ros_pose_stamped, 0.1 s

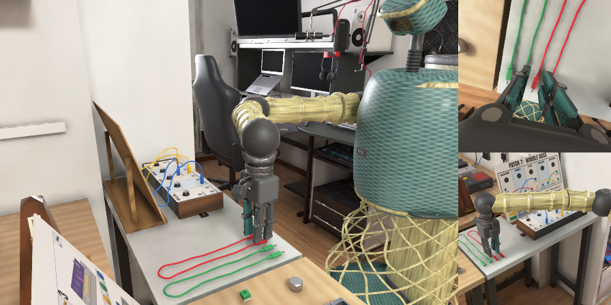R 672 363 49, 0 0 -100, 37 -93 0, 26. Base. Camera 846 1029 471, -15 -94 -31, -99 16 -1
pose: {position: {x: 0.6724, y: 0.3626, z: 0.0491}, orientation: {x: 0.982, y: 0.189, z: -0.002, w: 0.002}}
gripper: {position: 0.0262}
base: {forward: 0.0000, left: 0.0000, turn_left: 0.000}

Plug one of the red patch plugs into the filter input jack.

pose: {position: {x: 0.6727, y: 0.3603, z: 0.0439}, orientation: {x: 0.982, y: 0.189, z: -0.002, w: 0.002}}
gripper: {position: 0.0202}
base: {forward: -0.0002, left: 0.0000, turn_left: 0.000}
